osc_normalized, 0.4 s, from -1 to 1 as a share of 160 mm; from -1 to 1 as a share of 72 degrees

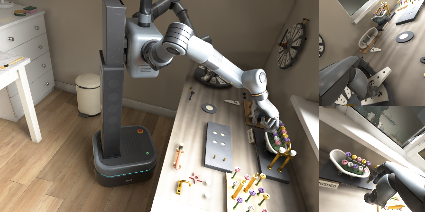R 451 -608 948, 0 -1 -100, 64 -77 1, 38, tips 16 19 123, 26 74 124, 6 74 125, -13 40 67. L 543 2 843, 0 0 -100, -56 83 0, 30, tips 17 -22 123, 25 -67 124, 6 -69 124, -14 -43 56. Base. Camera -272 -1142 1530, 32 73 -60, 95 -29 15

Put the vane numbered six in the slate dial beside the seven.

[0.000, 0.000, 0.000, 0.000, 0.000, 0.000, 0.21, 0.000, 0.000, 0.000, 0.000, 0.000, 0.000, 0.000, 0.000, 0.000, 0.000, 0.000, 0.000, 0.005, 0.285, -0.002, 0.003, 0.000, 0.491, 0.69, 0.000, 0.000, 0.000, 0.000, 0.000, 0.000, 0.000, 0.000, 0.000, 0.000, 0.000, 0.000, 0.000, 0.000, 0.000]
